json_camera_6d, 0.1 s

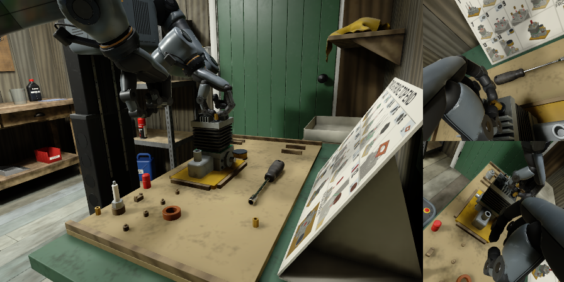R -127 -46 517, 5 96 26, 49 -25 83, 0, tips 17 34 107, 25 58 109, 6 44 75, -13 40 67. L 16 -67 709, 4 97 26, -99 0 16, 0, tips 16 -36 107, 25 -57 108, 6 -44 72, -13 -40 64. Base. Camera 301, -5 -96 -26
{"right": {"position": [-0.127, -0.046, 0.517], "rotation": [-0.870, -0.088, 0.486, 0.491, -0.255, 0.833], "gripper": 0.000, "thumb": [0.017, 0.034, 0.107], "index": [0.025, 0.058, 0.109], "middle": [0.006, 0.044, 0.075], "ring": [-0.013, 0.040, 0.067]}, "left": {"position": [0.016, -0.067, 0.709], "rotation": [-0.156, 0.259, -0.953, -0.987, -0.002, 0.162], "gripper": 0.000, "thumb": [0.016, -0.036, 0.107], "index": [0.025, -0.057, 0.108], "middle": [0.006, -0.044, 0.072], "ring": [-0.013, -0.040, 0.064]}, "base": [0.000, 0.000, 0.000]}

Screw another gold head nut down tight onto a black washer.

{"right": {"position": [-0.126, -0.046, 0.517], "rotation": [-0.869, -0.089, 0.486, 0.491, -0.256, 0.833], "gripper": 0.000, "thumb": [0.017, 0.034, 0.107], "index": [0.025, 0.058, 0.108], "middle": [0.006, 0.044, 0.075], "ring": [-0.013, 0.040, 0.067]}, "left": {"position": [0.017, -0.066, 0.707], "rotation": [-0.499, 0.250, -0.830, -0.865, -0.092, 0.493], "gripper": 0.000, "thumb": [0.018, -0.042, 0.105], "index": [0.025, -0.051, 0.105], "middle": [0.006, -0.044, 0.069], "ring": [-0.013, -0.040, 0.061]}, "base": [0.000, 0.000, -0.001]}
